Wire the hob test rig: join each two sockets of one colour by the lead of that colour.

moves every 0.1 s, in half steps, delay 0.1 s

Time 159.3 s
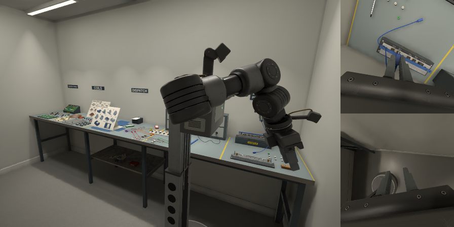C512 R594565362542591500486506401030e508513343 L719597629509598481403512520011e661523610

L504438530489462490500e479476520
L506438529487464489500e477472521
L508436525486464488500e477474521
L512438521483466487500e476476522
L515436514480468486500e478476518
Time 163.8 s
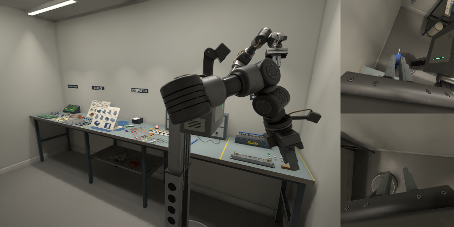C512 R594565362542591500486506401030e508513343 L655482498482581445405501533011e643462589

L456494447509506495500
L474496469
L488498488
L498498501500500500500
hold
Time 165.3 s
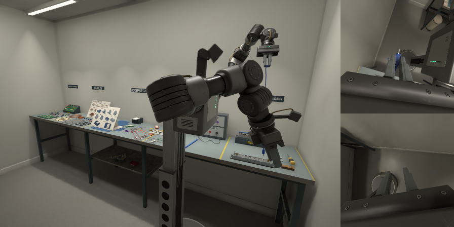C512 R581565369542591500486507401030e497513349 L635481495481585450407501536011e631456583

B442500500
B448500500
B458500500
B471500499
B486500500
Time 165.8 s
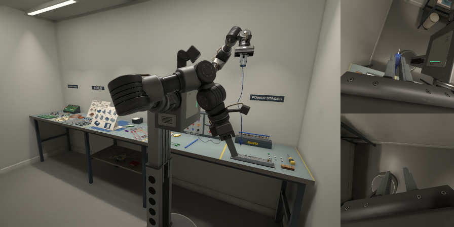C512 R555564382543590500486506401030e472513362 L609480509482585450407502536011e606456597

B497500503
B501500509
B501500517
B501500525
L495498508 B500500531
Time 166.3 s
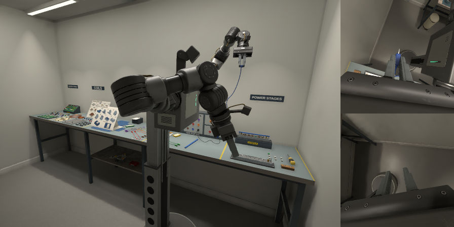C512 R559565383542591501489507401030e472513363 L609481511483585450406501533011e601456600

R497496507 B500500538
B500500545
B500500551
B500500556
B500500561
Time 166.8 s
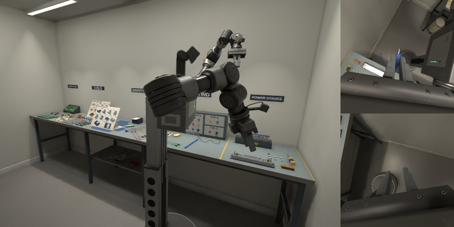C512 R580565395542590508505506400030e496512360 L608481529492585448402502518011e589456614

R501500502 L499500503 B500500568
L497498507 B500500573
B500500577
R499498503 B500500578
B500500581
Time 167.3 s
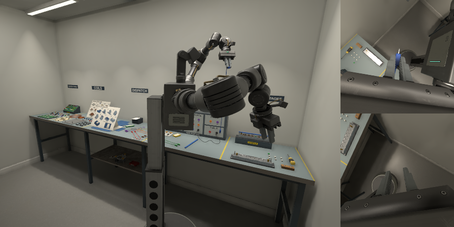C512 R610565419538591518530506405030e537512363 L603481556505585447400501492011e563456632

R500500500 L499500498 B500500584
B500500585
B500500586
B500500588
B500500588
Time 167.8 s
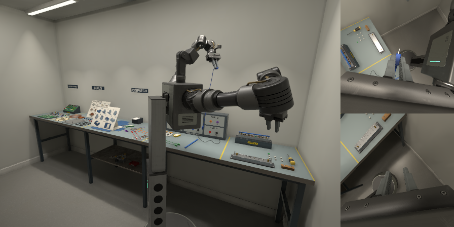C512 R636565456531591529558506419030e583512381 L587481584521585451407501462011e526456645

B500500587
B500500585
B500500582
B500500579
B500500576
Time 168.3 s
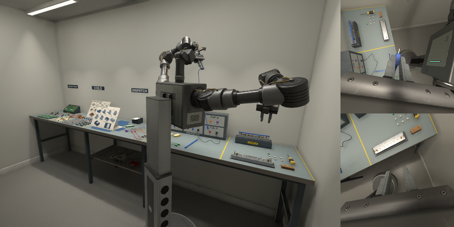C512 R649565500520591537580506440030e622512413 L564481607535585460424501435011e486456646

B500500573
B500500568
B500500564
B500500559
B500500553
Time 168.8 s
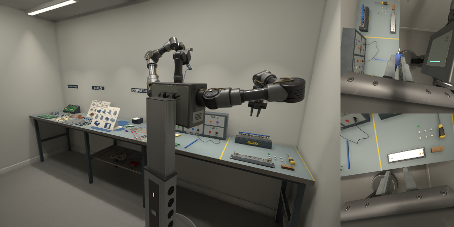C512 R650565538510591541592506462030e646512447 L540481620544585470442501418011e455456637

R501498497 L502500499 B500500546
B500500540
R501500497 B500500533
B500500526
B500500519
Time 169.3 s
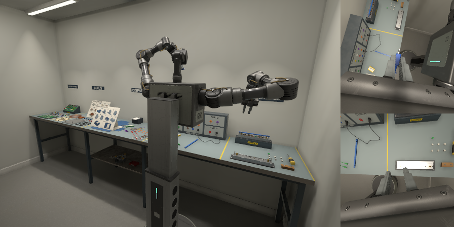C512 R646564559504591542597506477030e656512471 L525481624548585477455501411011e436456628

R501500497 B500500512
L503500498
hold
hold
hold
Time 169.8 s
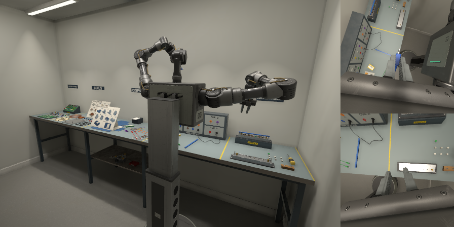C512 R644565563503591542598506480030e658513477 L522481625549585479458501409011e433456625

hold
hold
hold
hold
hold
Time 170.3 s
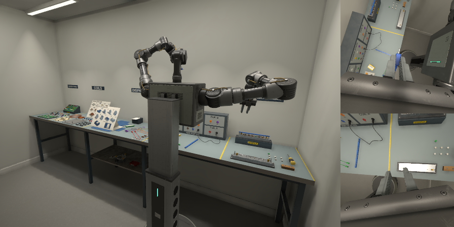C512 R645565563503591542598506480030e658513477 L522481625549585479458501409011e433456625

hold
hold
hold
hold
hold
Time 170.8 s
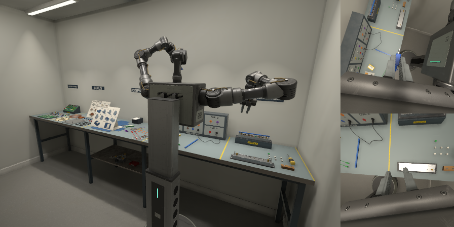C512 R645565563503591542598506480030e658513476 L522481625549585479458501409011e433456625

hold
hold
hold
hold
hold
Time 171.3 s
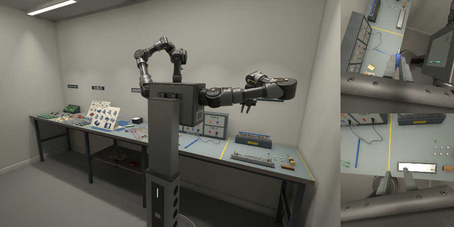C512 R645565563503591542598506480030e658513477 L522481625549585479458501409011e433456625

hold
hold
hold
L513504487500498504500
L527508472501496509500
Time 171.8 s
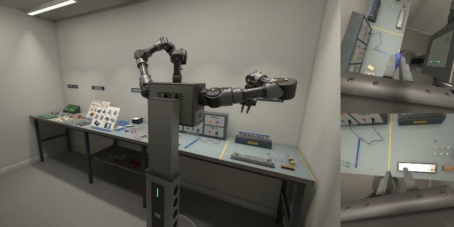C512 R645565563503591542598506480030e658513477 L522481624549585479458501409011e433456625

L550514451502492515500
L567518436501490518500
L580524428503486521500
L587528431502480522500
L587530447501472521500e605472460
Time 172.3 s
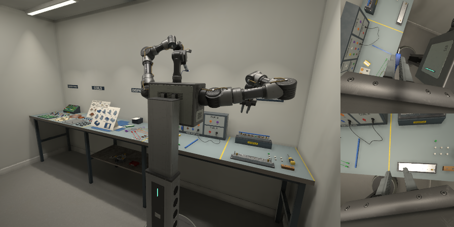C512 R645565563503591542598506480030e658512477 L537485611537591484466498406011e448451622

L582532469498466515500e589478458
L575532492497462511500e575488469
L567532506497458507500e571500483
L565530515498458504500
L566532516498458501500
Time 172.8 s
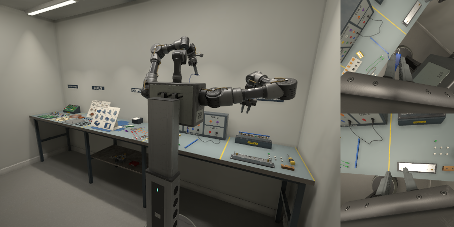C512 R645565563503591542598506480030e658512477 L556493606530595493497493400011e471446614

L568534515498458501500
L569536514498456501500
L568538512498458501500
L567542514498458501500
L565554515498458501500
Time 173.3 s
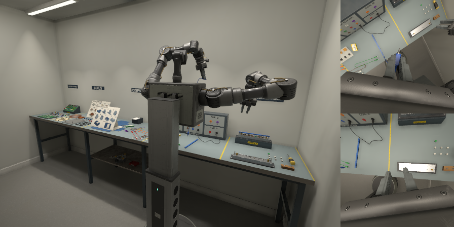C512 R645565563503591542598506480030e658513477 L571501610529596501530492405011e488450612

L560568518498458504500e572532492
L547586516496464509500e563532492
L532596514494472513500e556536499
L513590511495482515500
L499572510496490512500
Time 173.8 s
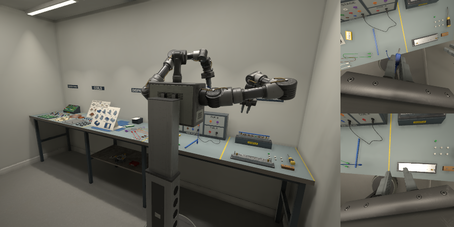C512 R645565563503591542598506480030e658512477 L585522613520598506561493421011e505458610

L492550507496496509500
L490536506495498508500
L487528506495500508500
L487526506496500505500
L488526507496500505500
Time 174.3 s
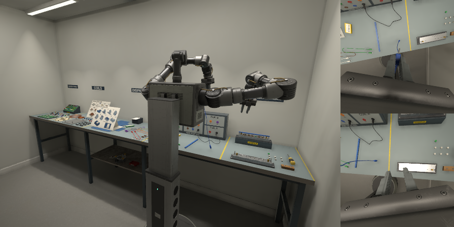C512 R645565563503591542598506480030e658513477 L583533615512599503564495423011e511465614

L486528508494500506500
L479540512494498509500
L469554519493498511500
L453568531489496513500e490530548
L439578542486494515500e476536561
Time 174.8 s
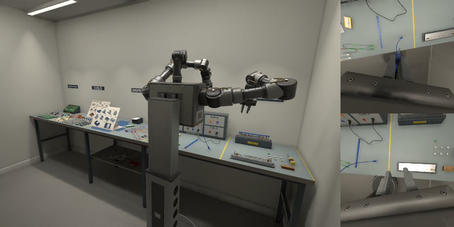C512 R645565563503590542598506480030e658513477 L578544618506600498565495424011e511469620

L429582550485492514500
L424582553487492513500
L423580554488492512500
L423580554492492510500
L427578553495490508500
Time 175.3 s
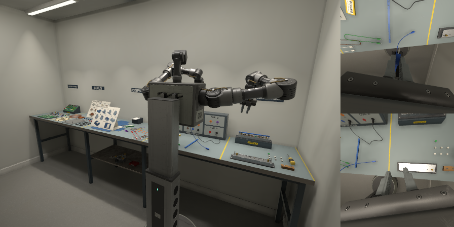C512 R645565563503591542598506480030e658513476 L561564631495599487570494429011e503480637

L427580553500490507500e454542551
L429582557502490503500
L436584560505490501500
L448590564508490498500
L463594567512490493500
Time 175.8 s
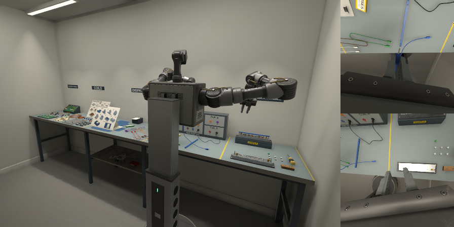C512 R645565563503591542598506480030e658512476 L544585645493599487576497436011e491492650

L483600569518490487500
L502600569523490484500
L519600570526488482500
L532598572530488480500e494592520
L541598571531488479500e502606515
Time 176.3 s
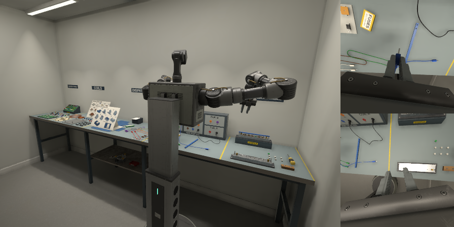C512 R645565563503591542598506480030e658512476 L542609662505600503582498442011e485509658

L544594569534488479500e503612510
L545590566535486481500
L542582561534486482500e513592494
L540572555530488484500e519582489
L537566553527490486500e521576485
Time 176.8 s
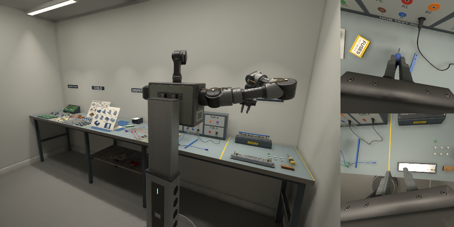C512 R645564563503591542598506480030e658513477 L552632678518593531587500451011e486534660

L533558550518494491500
L529552548511496496500
L525540541
L521530531
L514516520
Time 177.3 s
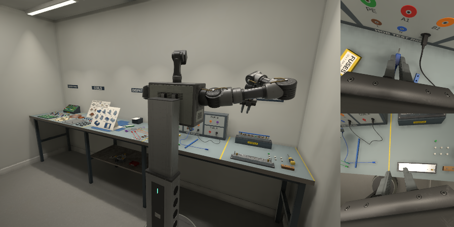C512 R645565563503591542598506480030e658513477 L559645690520589542589501455011e492548656

hold
hold
hold
hold
L500500504
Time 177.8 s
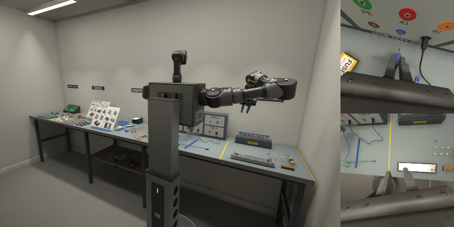C512 R645565563503591542598506480030e658513477 L560647691520588542589501455011e494551654

L504500514
L507498524
L510498532502502499500
L511498533
L509500527
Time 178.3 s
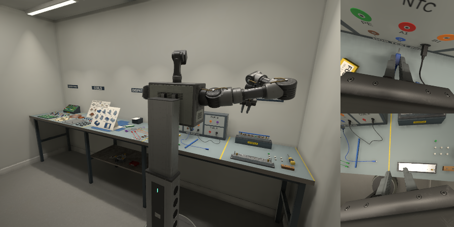C512 R645565563503591542598506480030e658513477 L561647696521588542589501455011e496551653

L510498520
L508500514
L507500512
L506500513
L506500513
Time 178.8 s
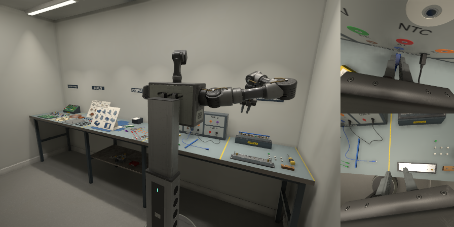C512 R645565563503591542598506480030e658513477 L563647701521588542589501454011e499553651

L506500510
hold
hold
hold
L506500510501500497500
L510500520503500498500
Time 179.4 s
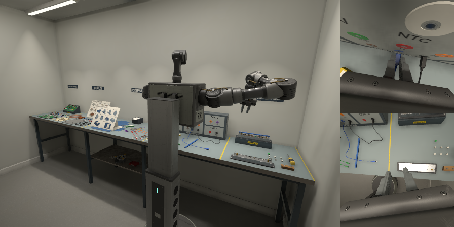C512 R644565563503590542598506480030e658513477 L564647702521588542589501455011e501554650

L513500525505500497500
L515498528
L513498525505500497500
L512498523
L507500515503500498500
